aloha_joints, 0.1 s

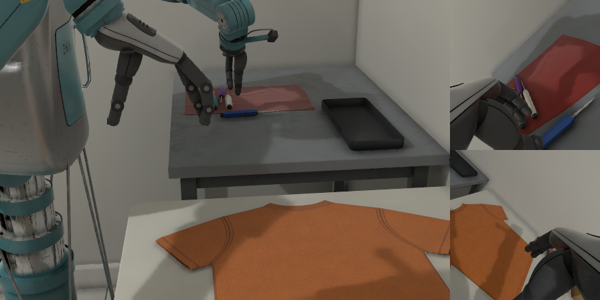R joints -16 60 62 131 78 -98 14, 332 -461 1073, 0 0 -100, 100 0 0, 96, tips 15 -12 123, 21 106 124, 4 106 125. L joints 87 28 -94 91 66 -115 157, 491 226 902, 0 0 -100, 7 -100 0, 34, tips 15 -23 124, 21 -71 125, 4 -72 125. Torso joints 302. Base. Camera 372 -1208 1330, 6 92 -38, 100 -7 -3
[1.510, 0.486, -1.648, 1.595, 1.152, -2.013, 2.734, 0.35, 0.015, -0.023, 0.124, 0.021, -0.071, 0.125, 0.004, -0.072, 0.125, -0.277, 1.044, 1.080, 2.291, 1.358, -1.712, 0.241, 1.00, 0.015, -0.012, 0.123, 0.021, 0.106, 0.124, 0.004, 0.106, 0.125, 0.302, 0.000, 0.000, 0.000]

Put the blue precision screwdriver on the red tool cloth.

[1.512, 0.485, -1.649, 1.590, 1.159, -2.011, 2.739, 0.35, 0.015, -0.023, 0.124, 0.021, -0.072, 0.125, 0.004, -0.072, 0.125, -0.277, 1.043, 1.080, 2.290, 1.358, -1.711, 0.239, 1.00, 0.015, -0.012, 0.123, 0.021, 0.106, 0.124, 0.004, 0.106, 0.125, 0.302, 0.000, 0.000, 0.000]
